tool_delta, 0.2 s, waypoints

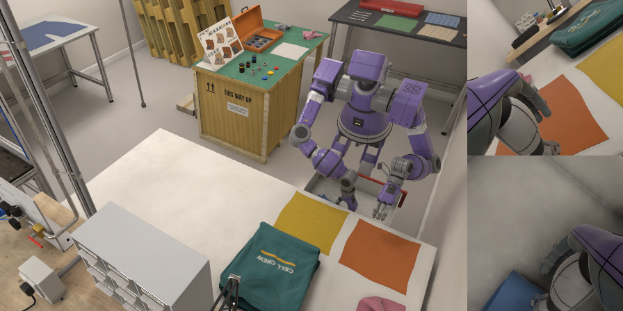R 500 1353 1117, -40 88 26, 73 48 -49, 30, tips 15 24 124, 21 69 125, 4 69 125, -13 70 122. L 588 1185 951, -15 97 -22, 54 26 80, 35, tips 15 -22 125, 21 -72 126, 4 -72 126, -13 -73 122. Base. Camera 2067, -1 67 75, 100 2 0

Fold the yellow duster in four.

R501490465488501501504t500498500i500502500m500502500r500502500 L500500500500500500501t500499500i500501500r500501500 B500500500
